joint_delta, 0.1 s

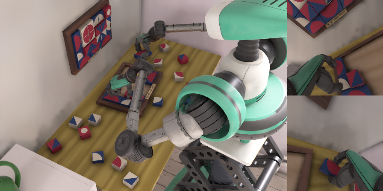R joints 63 45 -68 88 35 -66 61, 614 -231 48, 0 -1 -100, 97 -23 1, 39, tips 15 20 124, 23 73 125, 6 73 125, -10 40 62, -21 39 56. L joints 45 27 -55 111 11 -102 76, 492 89 72, 0 1 -100, -91 -40 0, 56, tips 15 -11 125, 24 -82 126, 6 -82 125, -10 -40 64, -22 -40 57. Torso joints 265. Base. Camera -163 788 1045, 42 -56 -72, -79 -61 1

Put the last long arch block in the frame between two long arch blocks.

R502515502570512474496485t501513497i499493499m500493498r500500497l501500498 L487556547502522483539501t500501500i500500500m500500500r500500501l500500500 B500500500
